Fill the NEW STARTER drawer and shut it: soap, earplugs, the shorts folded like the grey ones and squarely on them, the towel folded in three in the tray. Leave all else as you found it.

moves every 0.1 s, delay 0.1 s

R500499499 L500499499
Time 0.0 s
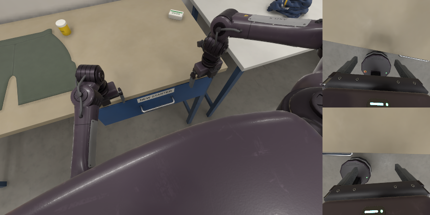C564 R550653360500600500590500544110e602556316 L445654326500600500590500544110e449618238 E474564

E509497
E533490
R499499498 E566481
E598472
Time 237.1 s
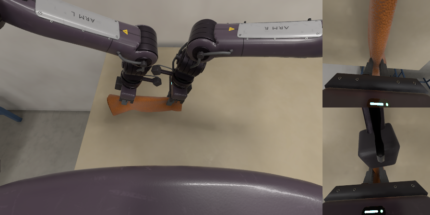C561 R510630332475597501501499600017e591540304 L465630333465594501498500400017e434523307 E500560

R514488509 L513488513500502500500e522488498
R512490507500502499500 L511490510501502500500e517491498
R509492505 L507493506
R505494503500501500500 L504495504500501500500
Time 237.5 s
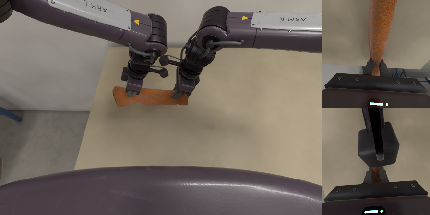C561 R515625336476597501505500600017e595537301 L471626338466594502495500400017e441519305 E500560

R502497501500501500500 L501497502
hold
hold
hold
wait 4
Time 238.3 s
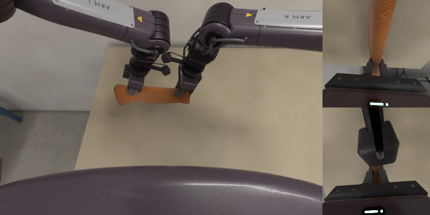C561 R516624337476597501505500600017e596537301 L472625339466594502495500400017e442518305 E500560

B500500498
B501498494
B502495487
B502493480
B503491474
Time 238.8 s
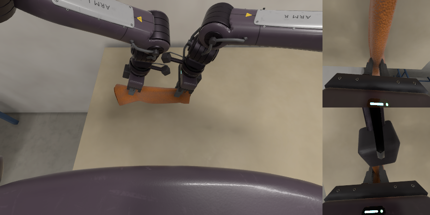C561 R517624337476597501505500600017e596537301 L472625339466594502495500400017e442519305 E500560

B504489467
B505487461
B505485455
L500499499 B506483449
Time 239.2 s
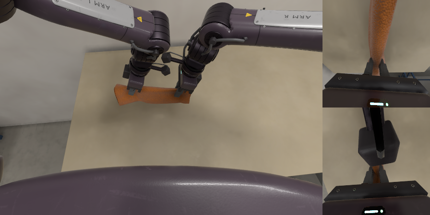C561 R517624337476597501505500600016e594537302 L472625339466594502495500400017e440519304 E500560

B507482444
B507480440
B507478435
B507476431
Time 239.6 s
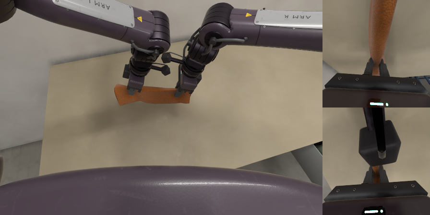C561 R517625337476597501505500600016e593537302 L472625339466594501495500400016e440519303 E500560

B508475427
B508475424
R501499499 B508474422
B509473420
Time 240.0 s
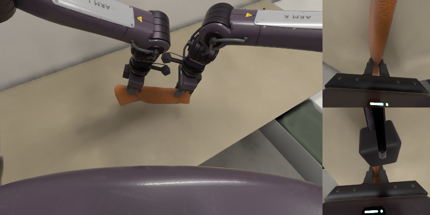C561 R516625337476597501505500600016e592537302 L472625339466594501495500400016e438518303 E500560

B509473419
B508472418
B508472417
B509472417
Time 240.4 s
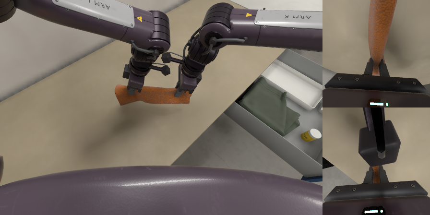C561 R517625337476597501505500600016e592537302 L472625339466594501495500400016e438518302 E500560

B509472418
B509473420
B508474422
L498499498501501500490 B508475424
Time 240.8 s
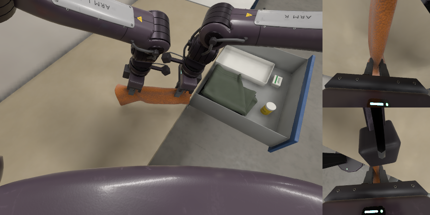C561 R516625337475597501505500600016e592537302 L472625339466594501495500400016e438518302 E500560

B508475427
L499499498 B508477431
L499500499500500500500 B507478435
B506480439
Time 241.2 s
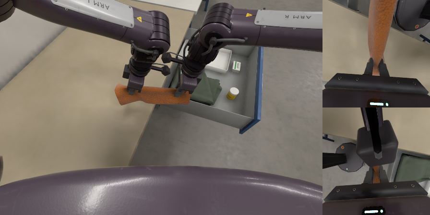C561 R516624337475597501505500600016e592537302 L472625339466594502495500400015e439518303 E500560

L498500498500501500493 B506481444
L498499498500501500493 B506483449
L498499499500501500493 B506485455
B505487460
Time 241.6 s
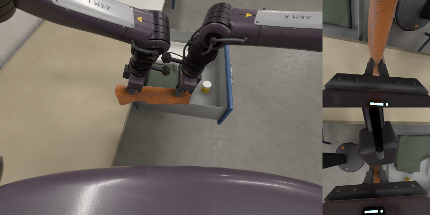C561 R516624337475597501505500600016e593537302 L472625339466594502495500400014e440518304 E500560

B504489467
B503491473
B502493480
B502496487
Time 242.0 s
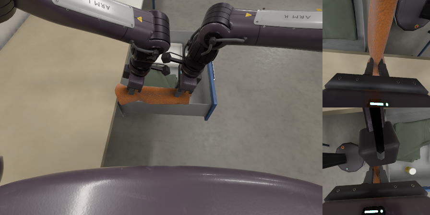C561 R516625337475597501505500600016e594537301 L472625339466594502495500400014e441519305 E500560

B501498493
B501500498
B504500501
B509500501
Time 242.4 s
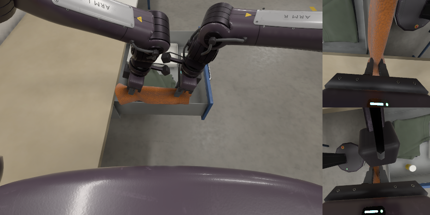C561 R516624337476597501505500600016e596537301 L472625340466594502495500400014e442519305 E500560

B513500500
B517501500
B521501500
B525500500
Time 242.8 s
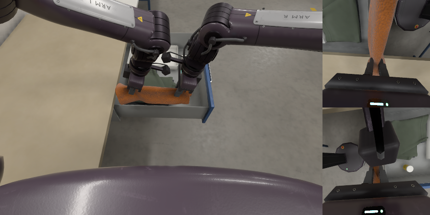C561 R516625337475597501505500600016e595537300 L472625340466594502495500400014e442519305 E500560

B529500500
B532501500
B535501500
B537501501
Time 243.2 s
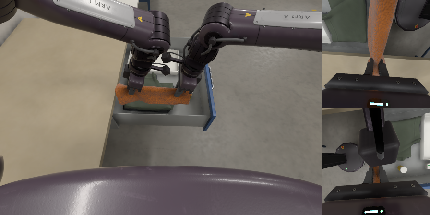C561 R516624337476597501505500600016e596537299 L472625340466594502495500400014e443519304 E500560

B540501501
B543501500
B545501500
B546501501
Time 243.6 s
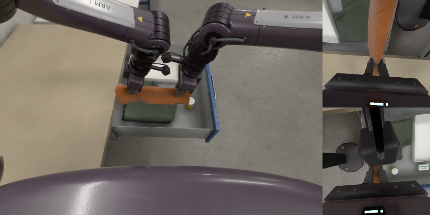C561 R516624337476597501505500600016e596537299 L472625340466594502495500400014e443519303 E500560

B547501501
B548501500
B548501500
L499499498 B548501500
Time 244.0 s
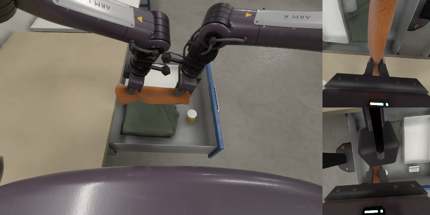C561 R516625337476597501505500600016e596537298 L472625339466594502495500400014e443519303 E500560

B548501501
B547501501
B546501500
B545501500
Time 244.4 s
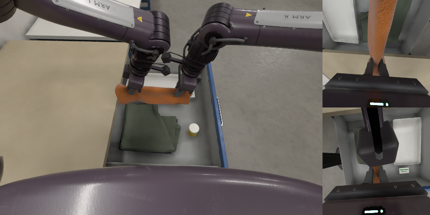C561 R516625337476597501505500600016e596537298 L472625339466594502495500400014e442518303 E500560

B544501500
B541501500
B538500501
B536500501
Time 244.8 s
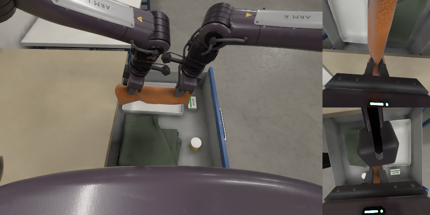C561 R516625337476597501505500600016e596537298 L472625339466594502495500400014e442518303 E500560

B533501500
B530501500
B526501500
B522500500
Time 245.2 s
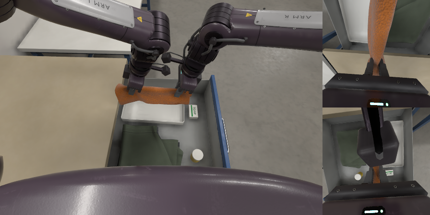C561 R516624337476597501505500600016e596537299 L472625339466594502495500400014e442518303 E500560

B518500500
B514500500
B510500500
B506500500
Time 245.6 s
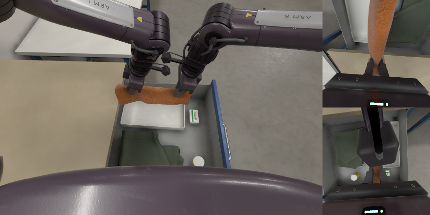C561 R516624336476597501505500600016e596537299 L472625339466594502495500400014e442518304 E500560

hold
hold
R499499498500500500500 L499499498500500500500
hold
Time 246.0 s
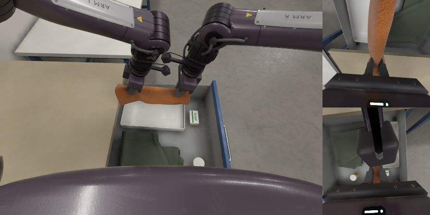C561 R516624337476597501505500600016e596537300 L472625339466594502495500400014e442518305 E500560

hold
hold
hold
hold
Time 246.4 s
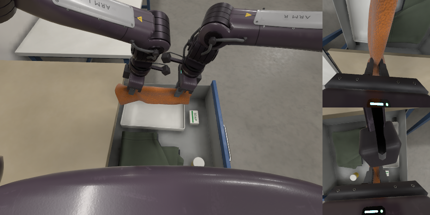C561 R516625337475597501504500600016e596537301 L472625339466594501495500400014e442519305 E500560

R500502499 L499502498
R500508499e498510501 L499508499e502510501
R500516499e498517501 L499516499e502518501
R500522499e498522501 L499522499e502523501
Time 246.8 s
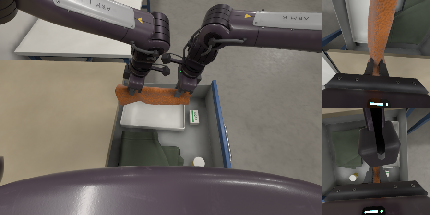C561 R516625337475597501504500600016e596536301 L472625339466594501495500400014e443518306 E500560

R500523499e498523501 L499523500e502524501
R500523499e498524501 L499523499e502525501
R500521499e498523501 L499522498e501524501
R500520499e498522501 L499520498e501523501
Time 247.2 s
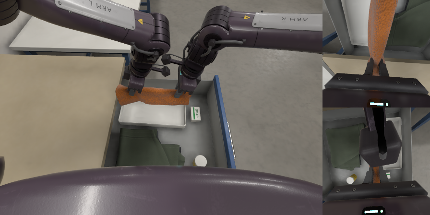C561 R516626337475597501504500600016e596536301 L472626339466594501495500400014e443518306 E500560

R500519499e498521501 L499519499e502522501
R500518499e498520501 L499519499e502521500
R500517499e499520501 L499517499e501520500
R500512499e499516500 L499511499e501516499
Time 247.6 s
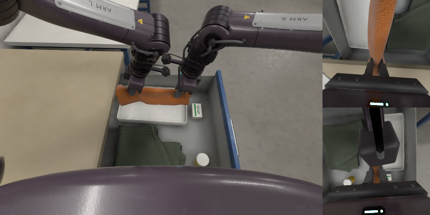C561 R516626337475597501504500600016e596536301 L472626339466594501495500400014e443518306 E500560

Re500508500 L499505499
hold
hold
hold
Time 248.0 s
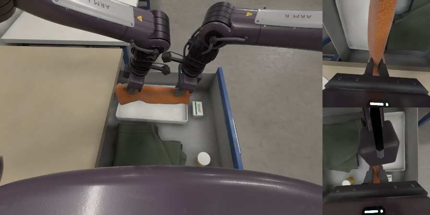C561 R516624337475597501504500600016e596537301 L472624339466594501495500400014e442518305 E500560

hold
hold
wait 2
R500503502 L500502502
R500507506 L500506506
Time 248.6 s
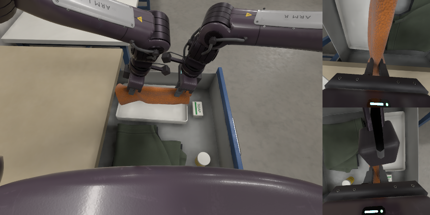C561 R516625337475597501504500600016e596537301 L472625340466594501495500400014e442519306 E500560

R501510510 L500511511
R502513513 L500513515
R502516516 L500515516
R501518517500501499500 L500517517501501500500
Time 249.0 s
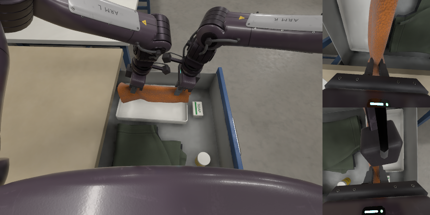C561 R517630343475597501504500600016e594539302 L472630345466594501495499400014e446523307 E500560

R501518518 L500518518
R501518517 L499518518
R501518516501502500500 L498519516
R500519513 L498519513501502500500
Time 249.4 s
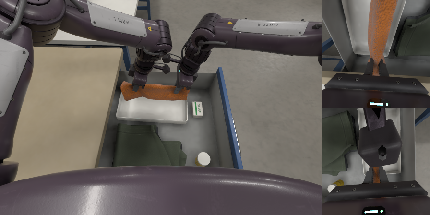C561 R517638351476597501505501600016e589543305 L473638353466594501495500400014e451530309 E500560

R498520510 L497519510e506525504
R497520508 L495520508
R496520508 L494521507
R497520507 L495520507e505526501
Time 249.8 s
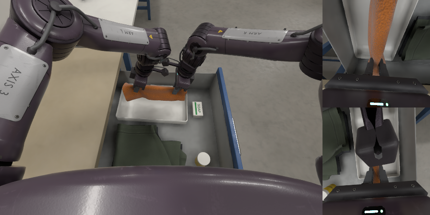C561 R516648355476597501506500600016e584549307 L472648358466594502494500400014e453540311 E500560

R498520505e485510505 L496519505e504525501
R498518504 L496518504e504525500
R499516502 L497516502e504523499
R500515499 L498515500
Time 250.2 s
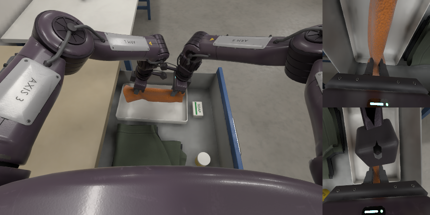C561 R515656358476597501506500600016e579553309 L470656361466594502494500400014e454549311 E500560

R501514499 L498514499
R501514499 L498513499
R501512499 L499512499e505517497
R501510499 L499509499e504515497
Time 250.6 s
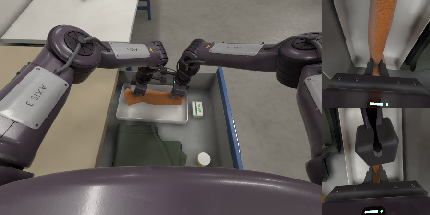C561 R515663358475597501506500600016e576557309 L470663361466594502494500400014e456555310 E500560

R501507499 L498507498
R501504499 L499504498
R501502498 L499501498
hold
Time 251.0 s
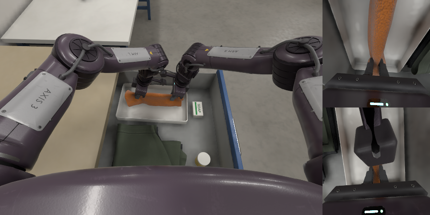C561 R515666358476597501506500600016e575559309 L470666361466594502494500400014e456559310 E500560

L498499499500500500500
hold
hold
R501501499 L499501499
